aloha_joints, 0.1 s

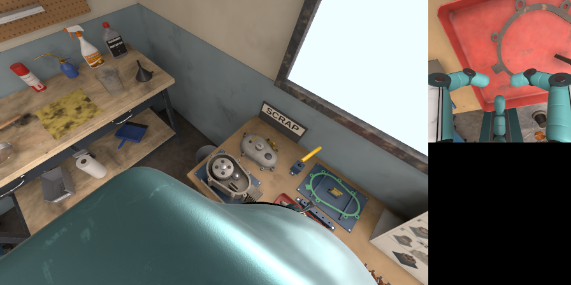R joints 32 -7 111 39 -93 106, 345 -85 73, 0 -2 -100, -67 -74 1, 37, tips 0 -27 136, 24 14 136, -23 13 136. Torso joints 805. Base. Camera 77 49 864, 36 37 -86, 72 -69 0
[0.554, -0.126, 1.935, 0.675, -1.632, 1.851, 0.25, 0.000, -0.027, 0.136, 0.024, 0.014, 0.136, -0.023, 0.013, 0.136, 0.805, 0.000, 0.000, 0.000]

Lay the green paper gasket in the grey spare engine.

[0.554, -0.122, 1.961, 0.677, -1.658, 1.873, 0.25, 0.000, -0.027, 0.136, 0.023, 0.013, 0.136, -0.023, 0.013, 0.136, 0.805, 0.000, 0.000, 0.000]
